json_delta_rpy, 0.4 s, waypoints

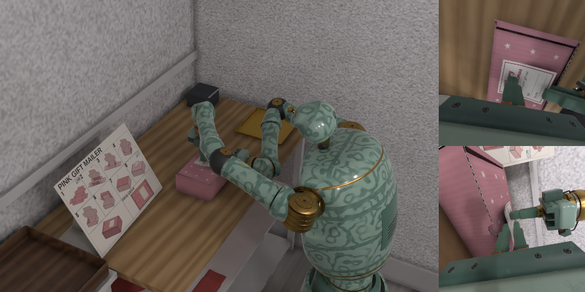R 564 -22 899, 98 0 -20, 20 0 98, 10. L 637 -20 892, 0 -1 -100, -100 0 0, 0. Base. Camera -323 1626 2276, 39 -72 -57, -88 -48 1

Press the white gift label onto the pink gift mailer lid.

{"right": {"position": {"x": 0.6, "y": 0.2, "z": -0.4}, "rotation": {"roll": -0.2, "pitch": 0.1, "yaw": -1.0}, "grip": 0.14}, "left": {"position": {"x": 0.6, "y": 0.1, "z": -7.5}, "rotation": {"roll": 0.1, "pitch": 0.2, "yaw": -0.8}}}
